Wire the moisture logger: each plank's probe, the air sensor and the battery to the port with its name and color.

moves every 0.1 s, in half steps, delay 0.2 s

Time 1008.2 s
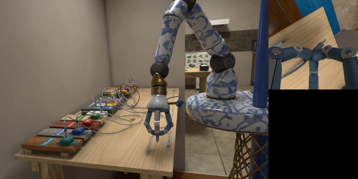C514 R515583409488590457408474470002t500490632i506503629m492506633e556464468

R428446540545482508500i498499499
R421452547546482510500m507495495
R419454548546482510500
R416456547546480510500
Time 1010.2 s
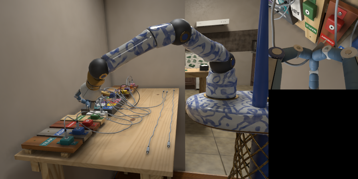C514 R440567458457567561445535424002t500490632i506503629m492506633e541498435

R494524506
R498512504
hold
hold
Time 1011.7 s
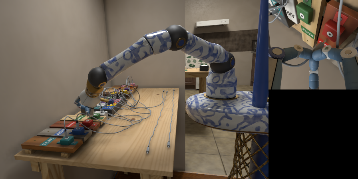C514 R438572460458567561445535424002t500490633i506503630m492506633e539501435

R497514502501500502500
R495512503501500502500
R495512503
R495512503
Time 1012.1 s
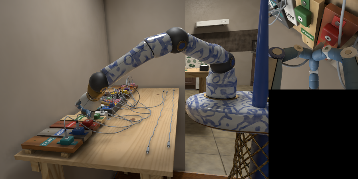C514 R438575460457564563444536425002t500490633i506503630m492506633e539504434

R497510502
R500510500
R502510499
R502508499
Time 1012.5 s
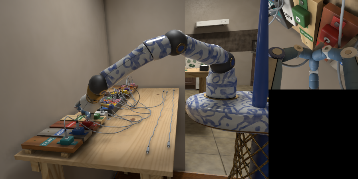C514 R437577461457564564444536426002t500490633i506503630m492506633e538506434

hold
Ri498499499m506495495
Rt500505497m507495495
Rt500506496i496498498m509494493
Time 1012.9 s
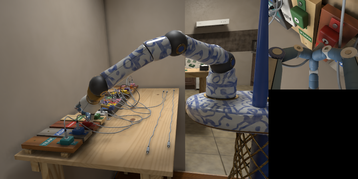C514 R438578461457564564444536426002t500490633i506503629m492506633e538506433

R500508500t500510493i491495494m513491489
R500510500t500512491i489494491m516489486
R502514499i489494491
R502518499t500513491m516489485
R500522500
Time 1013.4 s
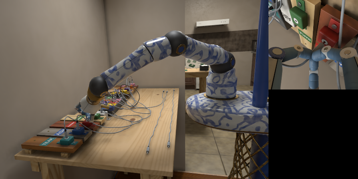C514 R438579460457564564444536426001t500491633i505503629m492506633e538507433

R500526500
R500526500
R501526502
R499526503
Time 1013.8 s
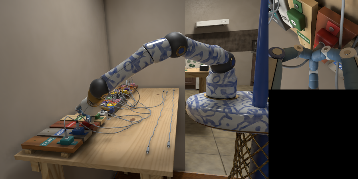C514 R438581460456564564444536426001t500490633i505503629m492506633e538508433

hold
R499518503
R499510503
R499506503
R499502503
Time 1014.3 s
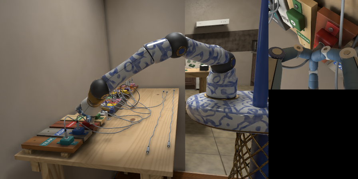C514 R438581460456563564444536426001t500490633i504503629m491506633e538508433

R499500503
hold
R498500501t500509493i493495495m513491489
Rt500510493i492495494m514490488
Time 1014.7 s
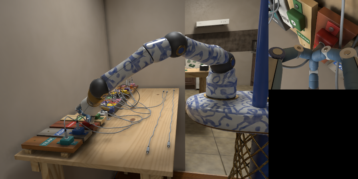C514 R438581460457564564444536426001t500491633i505503629m492506633e538508433

Rt500511491i490494492m516489486
Rt500513491i489493491m517489485
hold
Rt500507493i494496494m511492489
Rt500497497i504502500m500498495
Rt500490500i511506503m492503499
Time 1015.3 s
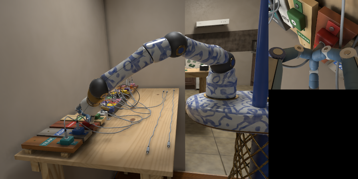C514 R438580460457564564444536426000t500491633i505503630m492506634e538508433

Rt500490501i511506504m491503500
Rt500492501i509505503m491504501
Rt500497500m496502501
hold
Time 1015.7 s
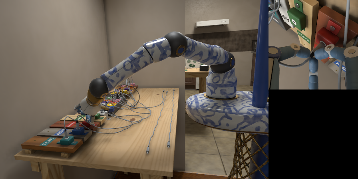C514 R438580460457564564444536426015t500483633i512507631m487508632e538508433

R502500499t500501500
R506492494
R511482487
R516470476
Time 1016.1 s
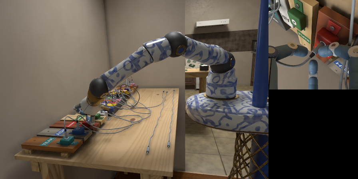C514 R438580460457564564444536426023t500481633i517509632m483510633e538507433

R521458469t500497500i502502500m498501500
R528442460t500496500i503502500m497502500
R533430453
R539428449496502498500t500498500
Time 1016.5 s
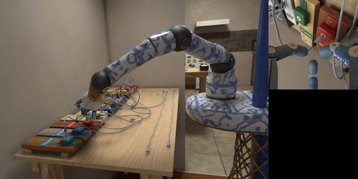C514 R442572455457564564444536425025t500480633i518510632m482510633e542502431

R544438453489504497500
R551464456481508495500
R555490460472512491500
R559512465463516489500
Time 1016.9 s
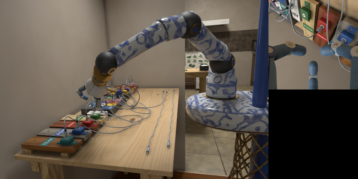C514 R453557443459570559443531424030t500477633i520511632m480512633e551489430

R563528472458518488500e524450528
R564534471454518490500
R564536471453518488500
R564538474453518488500
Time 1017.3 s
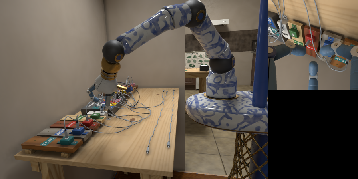C514 R464561436470585543436516425030t500477633i520511633m480512633e555481434

R564538474453518488500
R564538471453518488500
R563538472455518487500
R560540476456518489500
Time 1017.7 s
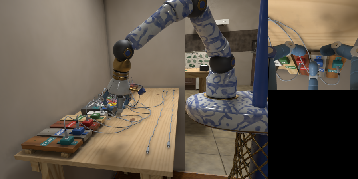C514 R479569429481597515427496432030t500477633i520511633m480512633e558472442

R558540477456516489500
R556542476459516489500
R552546478462516490500
R549550480463514492500
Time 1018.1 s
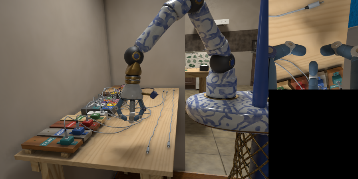C514 R492577422488598485418482445030t500477633i520511633m480512633e559466452

R545552482464512491500
R542552484466512490500
R540552485467512492500
R533542490474510495500
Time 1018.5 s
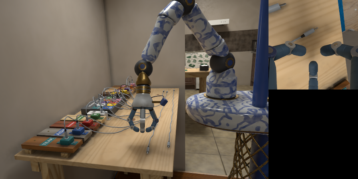C514 R503587417492592461412475459030t500477633i520511633m480512633e554466463

R524530493481508495500
R513518495489504497500
hold
hold
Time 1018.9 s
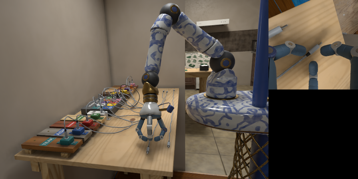C514 R510594414493585447408473470030t500477633i520511633m480512633e543474480

hold
hold
R501504502
R501506502
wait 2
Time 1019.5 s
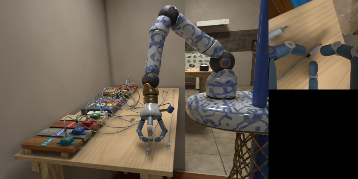C514 R510594414492584446409473470030t500477633i520511633m480512633e542475483

hold
R491514501500502500500t500501500m501499500
R484526500500504500500t500508496i491495494m510494494
R484528500t500503500i498499500m502499500
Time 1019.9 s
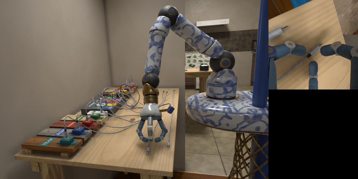C514 R510595414492584446408473470030t500477633i520511633m480512633e541476483

R491524501t500505498i493496497m507496496
R496522500t500512493i484491489m516491488
R498518501t500501499i498499499m503498499
R502512499t500495504i506503505m494503505
